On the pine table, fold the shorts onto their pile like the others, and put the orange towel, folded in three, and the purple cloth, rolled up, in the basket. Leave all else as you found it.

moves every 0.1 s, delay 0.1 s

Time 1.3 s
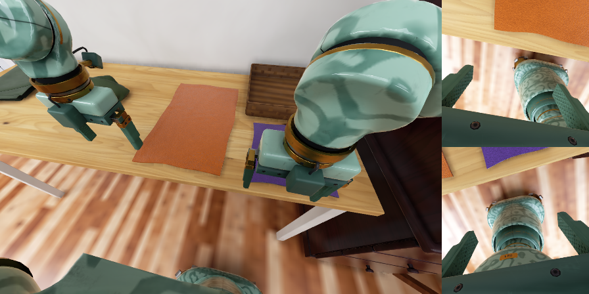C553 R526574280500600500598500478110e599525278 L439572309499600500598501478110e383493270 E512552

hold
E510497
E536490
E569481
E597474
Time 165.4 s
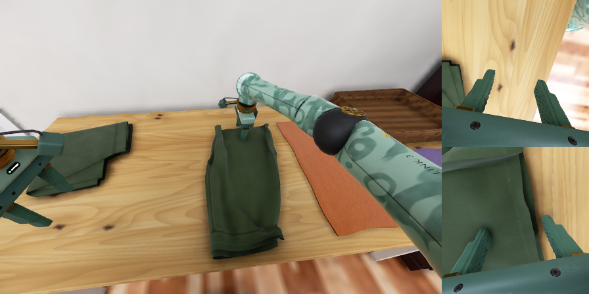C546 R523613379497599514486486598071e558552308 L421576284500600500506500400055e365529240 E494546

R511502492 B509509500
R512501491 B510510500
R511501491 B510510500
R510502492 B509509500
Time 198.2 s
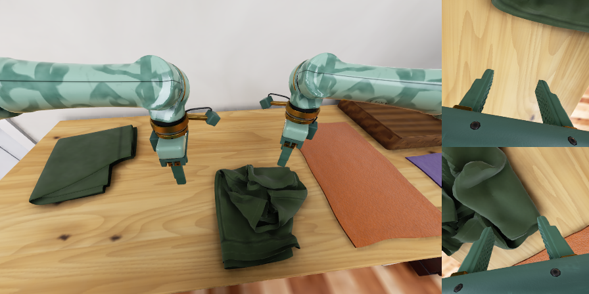C546 R546590325499600493538506592060e609532291 L476586312500600493510493401058e409525290 E494546

R514500504499482500500 L526505516
R514501503499482500500 L526505516499500499500
R514501503499483501500 L526505515
R514501504500483501500 L527505515499500500500
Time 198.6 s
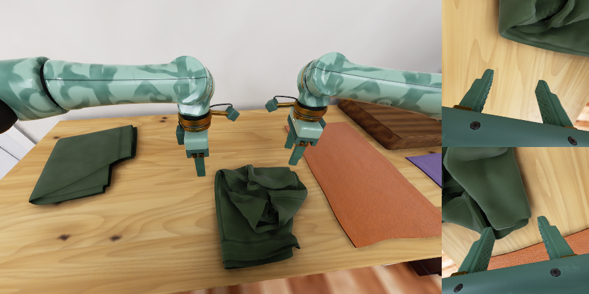C546 R552591327500600491512509599060e612534289 L487589319501600491510491401058e421527295 E494546

R513500504500483501500 L525505515
R508500502500490500500 L515503509
L505501503
hold
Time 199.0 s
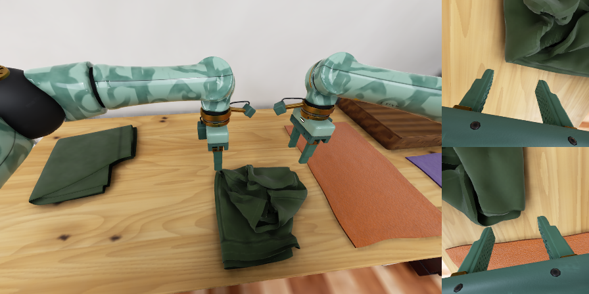C546 R557591328501600490491510599060e613536287 L496591324500599490510490401058e432530297 E494546

R500499499500500500500
hold
hold
R496513500493500499500 L502513500493500499500
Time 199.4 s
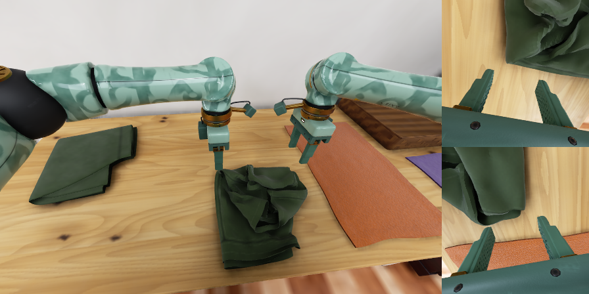C546 R558591328501600490491510599060e613536288 L496591325501600490510490401058e433530297 E494546

R494527501486500498500 L505527501486500498500
R493535502483500498500 L506535503482500498500
R494532502484500499500 L505532502484500499500
R496523498490500499500 L504523498491500499500
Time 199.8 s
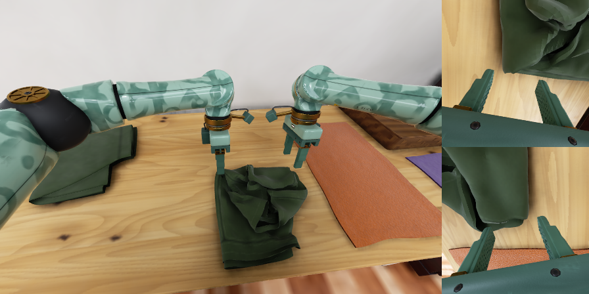C546 R556601329503597474491526596060e607540293 L498600325502596474509474404058e439539298 E494546

R498515496497500500500 L502515496
R500511496 L500511496500500500500
R501511497 L500511497
R500511497 L500511497
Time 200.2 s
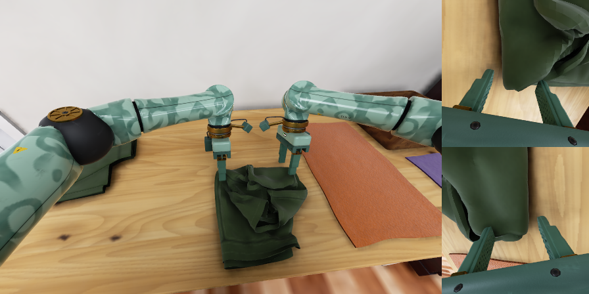C546 R555609328503594466491535593060e603545296 L499609325503594466509466407058e443545298 E494546

R500510497 L500510497
R500506497 L500506497
hold
L500500499500500500503
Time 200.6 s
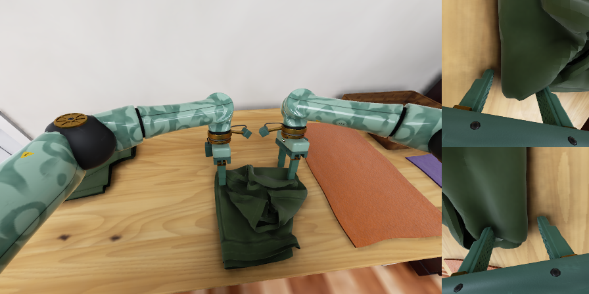C546 R555613327503594466491534593060e604547295 L499613324503594466509466407058e442548298 E494546

hold
hold
hold
hold
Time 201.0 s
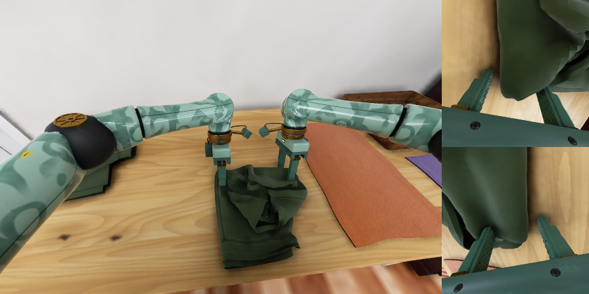C546 R555613327503594466491534594060e604547295 L499613323503594466509466407060e442548298 E494546

R500501499500500500488 L500501499500500500487
R500502498500500500476 L500502498500500500475
R500502497 L500503498
R500501497500500500490 L500502498500500500490
R500502497500500500490 L500502497500500500490
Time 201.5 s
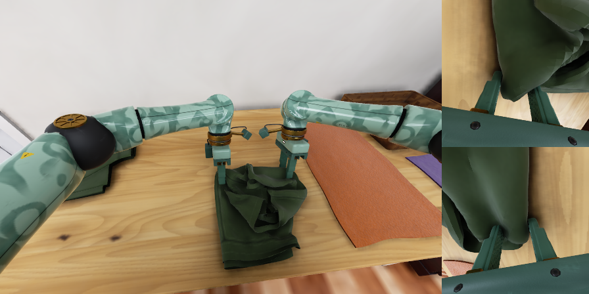C546 R555614326503594466491534593036e604547295 L499613323503594466509465407036e442548298 E494546

R500502497500500500490 L500502497500500500490
R500502497500500500490 L500502497500500500490
R501503497500500500491 L500502497500500500492
R501503497500500500491 L500501497500500500492
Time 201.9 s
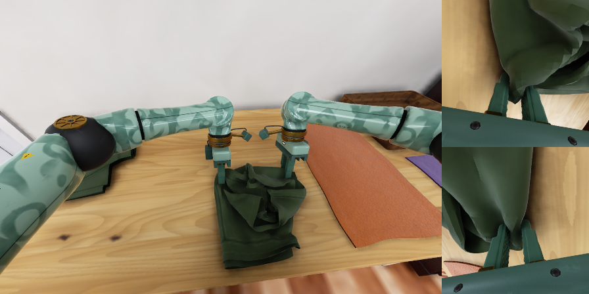C546 R555614326503594466491534593017e604548295 L499614322503594466509465407017e441549298 E494546

R501503496500500499494 L500502497500500500494
R501503497500500499494 L500502497500500500494
R501504498500500500495 L500503498500500500495
R501504499500500500495
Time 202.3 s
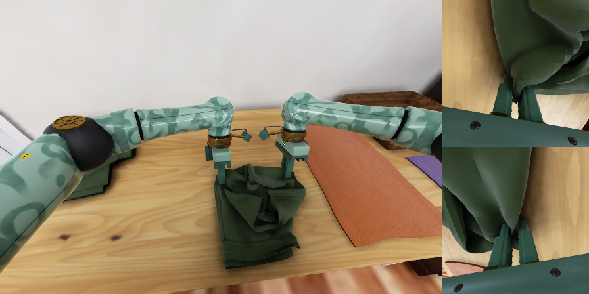C546 R555614325503594466491534594010e605548295 L499614321503594466509465407009e441549298 E494546

R501504498500500500495 L499503500
hold
hold
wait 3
R502495499503500499500 L499494499503501501500
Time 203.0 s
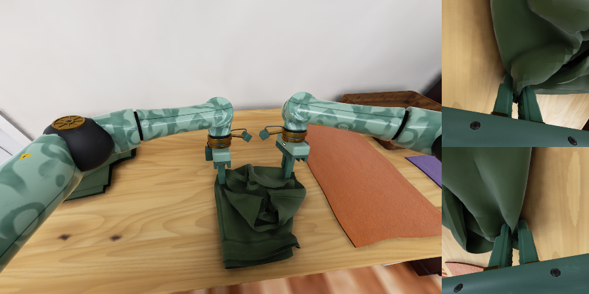C546 R555614325502594466491534594009e605548295 L499614321504594465509465407008e441549298 E494546

R502486498506501499500 L498485499506501501500
R502480499507502500500 L499479499508502501500
R501477499507502501500 L499477499507502501500
R501477500507501501500 L499477500507501501500
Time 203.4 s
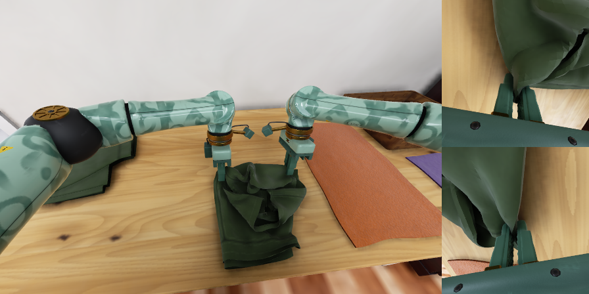C546 R555608325502596473493527596007e608545292 L499608321502596473507473404008e438545298 E494546

R500476500507501500500 L499476500507501501500
R499471499508501500500 L498470500508501501500
R498465498509501501500 L496465500509501501500e491470497
R497461499510500501500 L495462499510500501500e489467495
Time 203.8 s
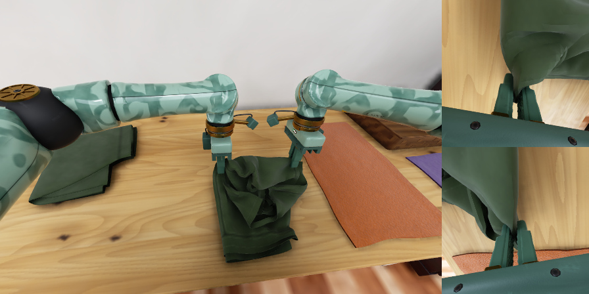C546 R555597324501599484494516599007e612540289 L498597321501599484506484401008e435536298 E494546

R497461499510500500500 L495462498510500501500
R498462499510500500500 L495461499510500500500
R498462499510500501500 L495461500510500501500
R498461499510500501500 L495461500510500501500
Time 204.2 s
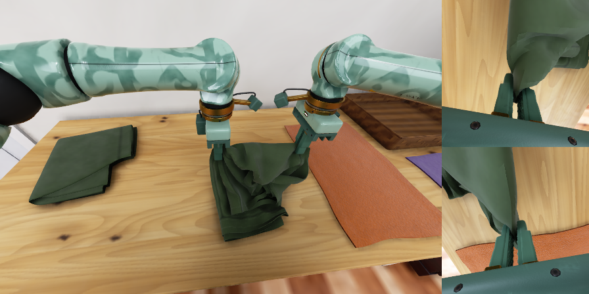C546 R554581324500600499494501600007e615532286 L497580321500600499506499400008e430523296 E494546

R497461500510500500500 L495462500510500501500
R494464505509500500500 L493465505510500501500
R492468510508500500500 L490468511509500501500
R491469514508500500500 L489469514508500501500
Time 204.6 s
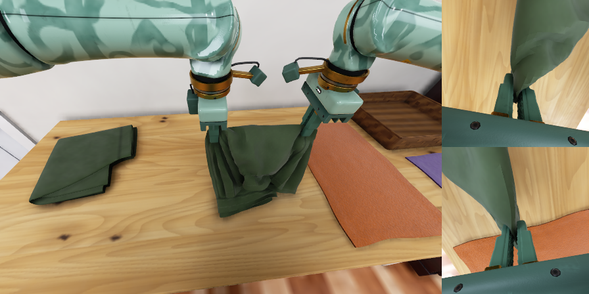C546 R551565326499599513494487599007e615525284 L494565322499599513506513401007e427512292 E494546

R491469515509500500500 L489469514509500501500
R491468514509500500500 L490468514509500501500
R491468514509500500500 L490468514509500501500
R490469514509500501500 L489468514509500501500
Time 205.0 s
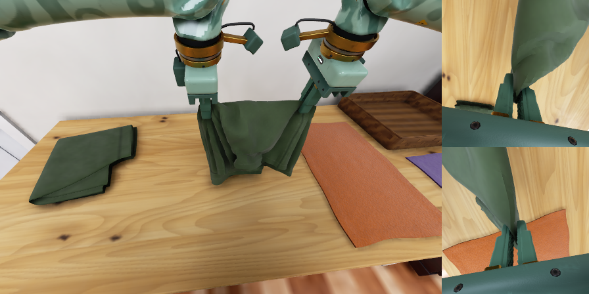C546 R548552332499597525494475597007e611519285 L490552328499597525506525403007e425506288 E494546

R491471513508500501500 L490470513508500501500
R495481508505500500500 L493481508505500501500
R498492503
hold
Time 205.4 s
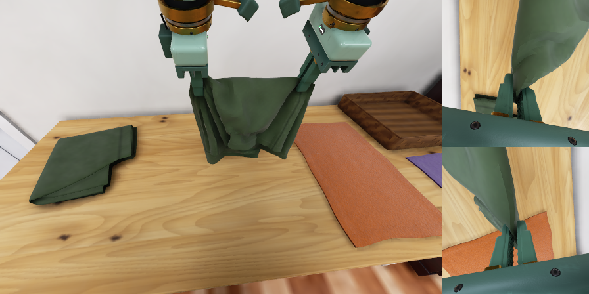C546 R544542336498594534494466594007e608514287 L487542333498594534505534406007e423501286 E494546

R501500501
hold
hold
hold
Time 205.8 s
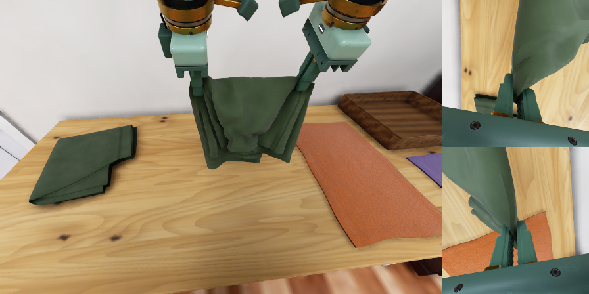C546 R544542336498594534494466594007e607514287 L487542333498594534505534406007e423501285 E494546

L500500499
hold
hold
hold
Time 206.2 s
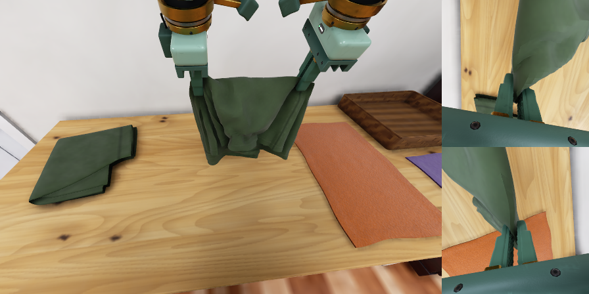C546 R544542336498594534494466594007e607514287 L487542333498594534505534406007e423501285 E494546

hold
hold
hold
hold
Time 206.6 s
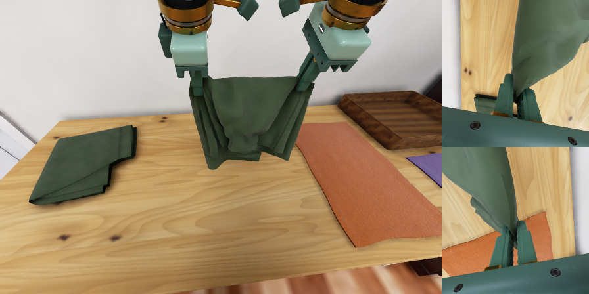C546 R544542336498594534494466594007e607514287 L487542333498594534505534406007e423501285 E494546

hold
hold
hold
hold
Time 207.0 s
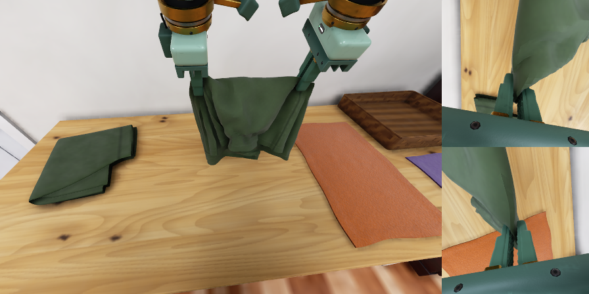C546 R544542336498594534494466594007e607514287 L487542333498594534505534406007e423501285 E494546

hold
hold
hold
hold
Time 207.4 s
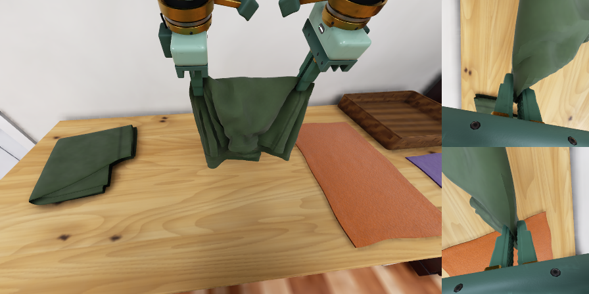C546 R544542336498594534494466594007e607514287 L487542333498594534505534406007e423501285 E494546

hold
hold
hold
hold
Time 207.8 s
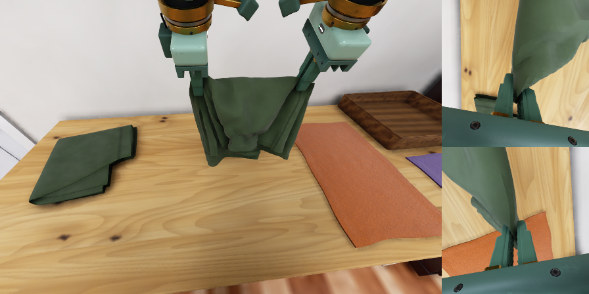C546 R544542336498594534494466594007e607514287 L487542333498594534505534406007e423501285 E494546

hold
hold
hold
hold
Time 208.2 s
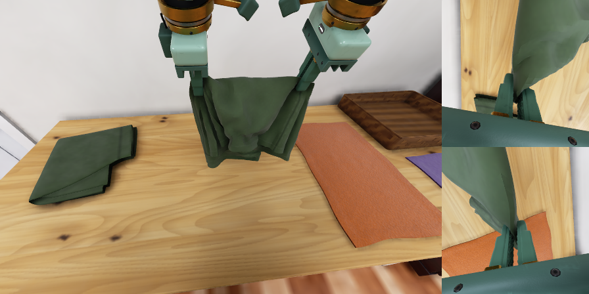C546 R544542336498594534494466594007e607514287 L487542333498594534505534406007e423501285 E494546

hold
hold
hold
hold
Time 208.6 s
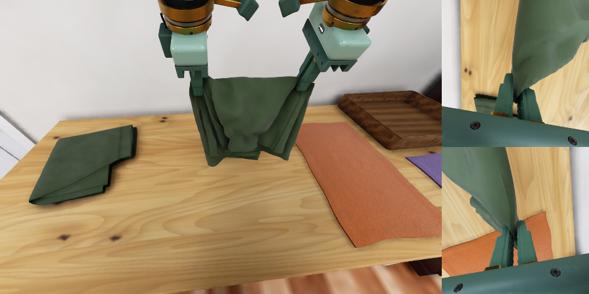C546 R544542336498594534494466594007e607514287 L487542333498594534505534406007e423501285 E494546

hold
hold
hold
hold
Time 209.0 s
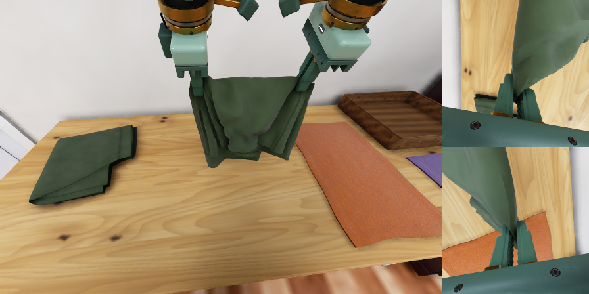C546 R544542336498594534494466594007e607514287 L487542333498594534505534406007e423501285 E494546

hold
hold
hold
hold
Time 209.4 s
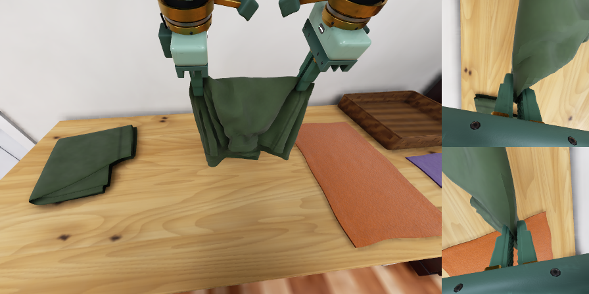C546 R544542336498594534494466594007e607514287 L487542333498594534505534406007e423501285 E494546

hold
hold
hold
hold
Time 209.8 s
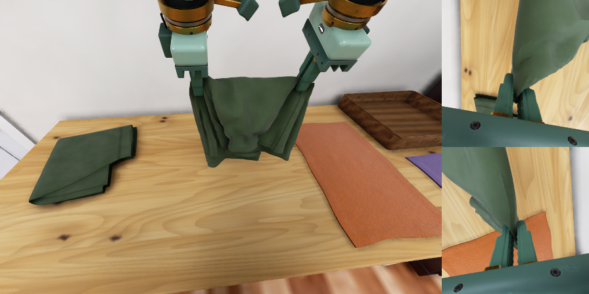C546 R544542336498594534494466594007e607514287 L487542333498594534505534406007e423501285 E494546

hold
hold
hold
hold
